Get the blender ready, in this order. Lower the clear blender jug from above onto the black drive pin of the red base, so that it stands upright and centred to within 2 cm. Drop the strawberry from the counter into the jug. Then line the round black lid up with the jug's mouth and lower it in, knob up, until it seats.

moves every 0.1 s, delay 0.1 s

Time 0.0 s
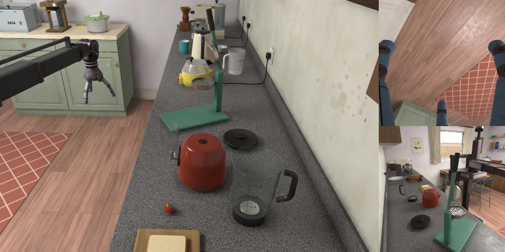C530 R385654589500600500401500487142t500418647i571541647m429541647e377592565

hold
R505500496500501498500
R513500490501503496500
R525499480501505492500
R536498469501508488500
R545497461501509485500
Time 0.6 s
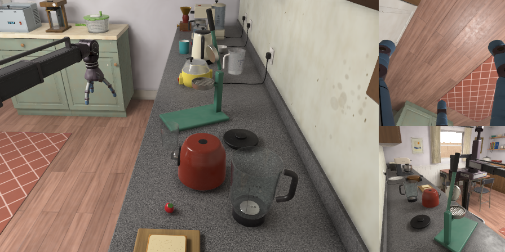C530 R388654586504600500401504489142t500418647i571541647m429541647e378592562

R551495455501511483500
R552493451501511482500
R553491449500511481500
R551489447500511481500
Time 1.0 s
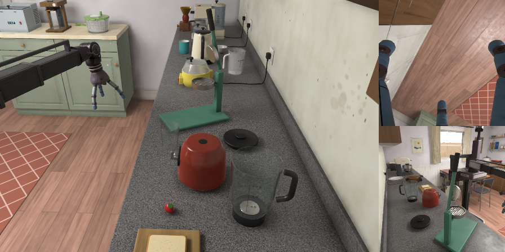C530 R404652573520598500402520500142t500418647i571541647m429541647e382592550

R551488446499511482500
R550487445499510483500
R549486445498509483500
R548485445498509483500
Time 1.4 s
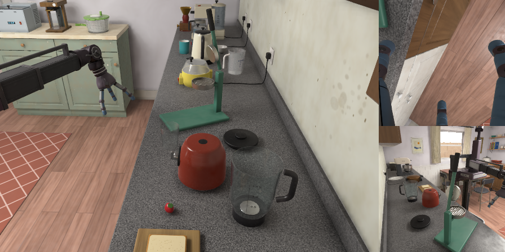C530 R420649556538592496408539511142t500418647i571541647m429541647e386592536

R547484445498509484500
R547483444498509484500
R546482444497508485500
R546482443497508486500
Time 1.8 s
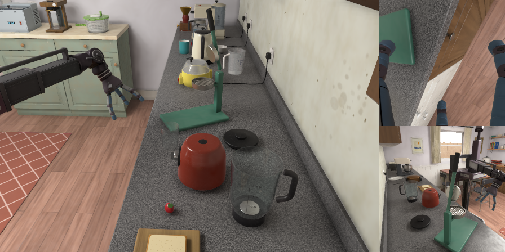C530 R436644539553584490418554519142t500418647i571541647m429541647e391592523

R546481444497507486500
R546481444497507487500
R546480443496506487500
R545480444496506487500
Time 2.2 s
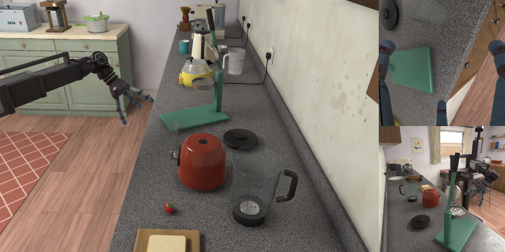C530 R452638519565574482430567523142t500418647i571541647m429541647e399592507

R545480444496506487500
R546480444496506488500
R546480444496505488500
R546480443496505488500
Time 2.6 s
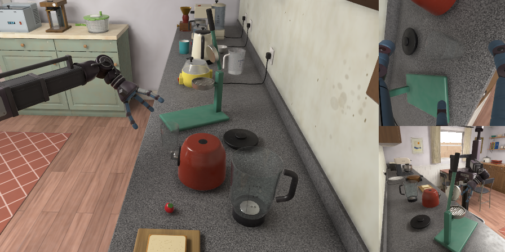C530 R465632503572565476440576524142t500418647i571541647m429541647e405592498

R545480443496504489500
R545480443495504489500
R545481443495504490500
R546481443495504490500
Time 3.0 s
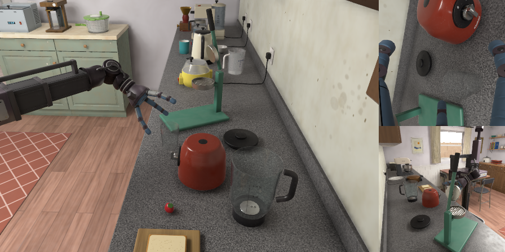C530 R481625483578554469451584523142t500418647i571541647m429541647e416592483

R546481443496504490500
R546482443496503491500
R546482443496503491500
R547483443495503492500
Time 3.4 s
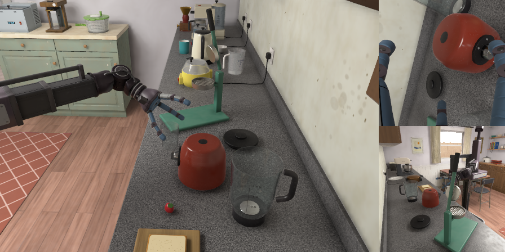C530 R494620467582545464460589521142t500418647i571541647m429541647e424592474

R547483443495502492500
R548484444495502493500
R548485444496502493500
R549485444496502493500
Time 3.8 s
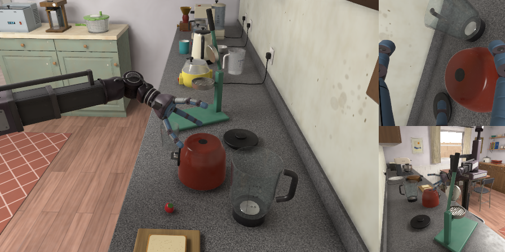C530 R509615449584537460468593518142t500418647i571541647m429541647e435592461

R549485444496501493500
R548486445496501494500
R546486446496501494500
R542487451496501495500
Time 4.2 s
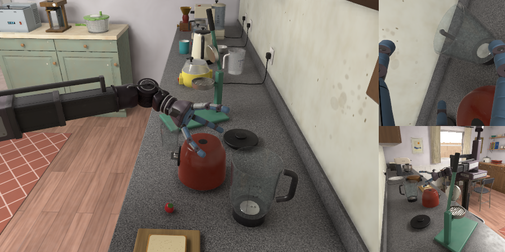C530 R524610432586529457475596514142t500418647i571541647m429541647e448592448

R537489457496501495500
R530491465497501496500
R523493473498501497500
R516495482
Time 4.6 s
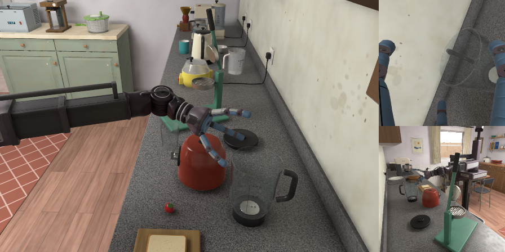C530 R536606417586523456479597511142t500418647i571541647m429541647e459592437

R508497490
R503498495499500499500
hold
R500499500
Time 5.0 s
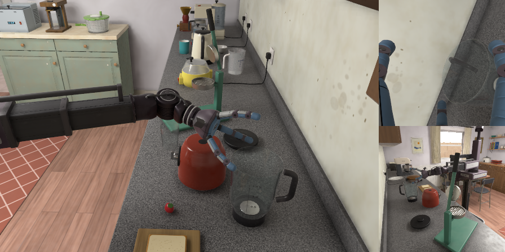C530 R540605413587521455481598510142t500418647i571541647m429541647e463592433

hold
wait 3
Rt500494497i505503497m495503497
Rt500485491i514508492m486508492
Rt500478485i520512486m480512486
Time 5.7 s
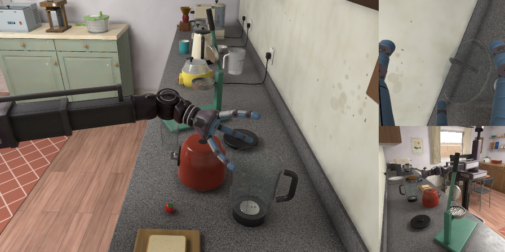C530 R540605413587521455481598509142t500417646i572541646m428541646e463592433

Rt500479484i520511485m480511485
Rt500486488i513508488m487508488
Rt500494494
hold
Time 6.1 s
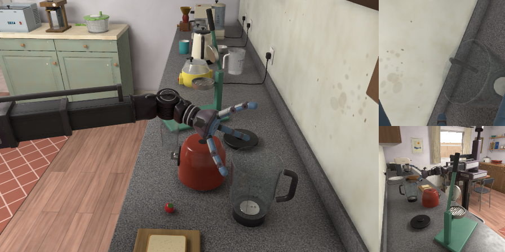C530 R540605413587521455481598509142t500393629i593554631m407554631e463592433

hold
R503503499501500501500t500503502i497498502m503498502
R506507497502500503500t500505504i495497503m505497503
R510512495503500505500t500505504i495497503m505497503
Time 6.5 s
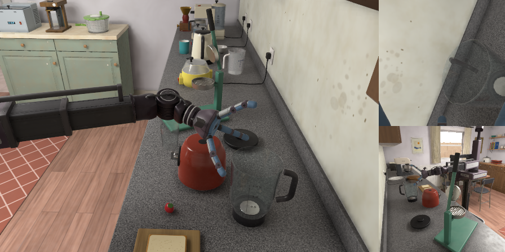C530 R540605413587521455481598510142t500392628i592554631m408554631e463592433

R513515494504500507500t500505504i497498502m503498502
R515517493504500508500t500502501i497498502m503498502
R516518492504500508500t500507504i490494506m510494506
R514517492504500508500t500499500i499499501m501499501
